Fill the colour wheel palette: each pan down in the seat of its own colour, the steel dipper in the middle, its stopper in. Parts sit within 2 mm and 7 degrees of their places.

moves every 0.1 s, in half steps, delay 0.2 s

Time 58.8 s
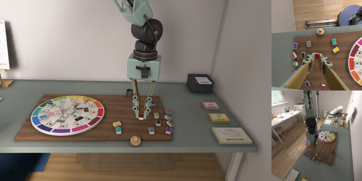C527 R511624448501600500402501521018e444453404

R447498512500536503500
R446500513500536503500
R446500513500536503500
R447500515501536501500
R446500513501536501500
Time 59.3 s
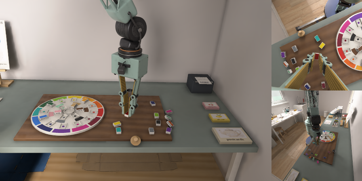C527 R496624452500600500415500553018e436449406

R446500513500534503500
R446500513500534503500
R447500512500536503500
R446498513501536501500
R447500515500536503500
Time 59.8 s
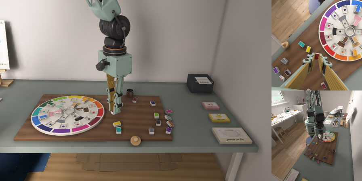C527 R482624455500600500437500578018e428445409

R446500513500536503500
R449500513500534503500
R450500512501534501500
R457502511501536501500
R466504508500532503500
